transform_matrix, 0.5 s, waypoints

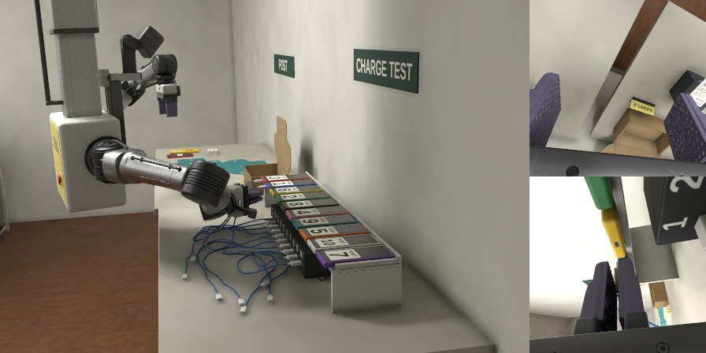R 479 -249 113, 96 27 0, 0 0 -100, 7. L 331 207 348, 0 0 -100, 0 100 0, 94. Base. Camera -247 -1973 613, 39 89 -23, 91 -41 -3
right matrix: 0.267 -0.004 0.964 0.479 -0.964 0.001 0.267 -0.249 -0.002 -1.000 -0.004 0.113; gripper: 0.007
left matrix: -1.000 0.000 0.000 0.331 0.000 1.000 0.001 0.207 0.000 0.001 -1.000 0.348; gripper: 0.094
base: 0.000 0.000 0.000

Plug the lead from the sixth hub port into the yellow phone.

right matrix: 0.267 -0.004 0.964 0.483 -0.964 -0.001 0.267 -0.244 -0.001 -1.000 -0.004 0.113; gripper: 0.000
left matrix: -1.000 0.000 0.000 0.330 0.000 1.000 0.000 0.207 0.000 0.000 -1.000 0.347
